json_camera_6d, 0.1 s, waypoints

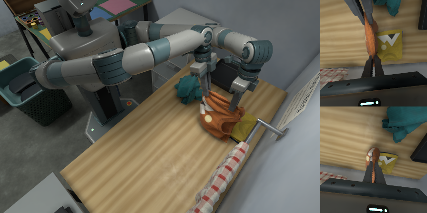R 215 -65 794, 26 76 60, 67 -59 45, 8. L 312 3 744, 1 69 73, 66 -55 51, 8. Base. Camera 1608, 0 -57 -82
{"right": {"position": [0.215, -0.065, 0.794], "rotation": [-0.698, -0.286, 0.656, 0.668, -0.590, 0.453], "gripper": 0.008}, "left": {"position": [0.312, 0.003, 0.744], "rotation": [-0.753, -0.474, 0.457, 0.658, -0.551, 0.514], "gripper": 0.008}, "base": [0.000, 0.000, 0.000]}

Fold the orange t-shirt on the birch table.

{"right": {"position": [0.216, -0.066, 0.796], "rotation": [-0.699, -0.288, 0.655, 0.667, -0.595, 0.450], "gripper": 0.008}, "left": {"position": [0.314, 0.002, 0.745], "rotation": [-0.753, -0.475, 0.455, 0.658, -0.559, 0.505], "gripper": 0.006}, "base": [0.000, -0.001, 0.000]}
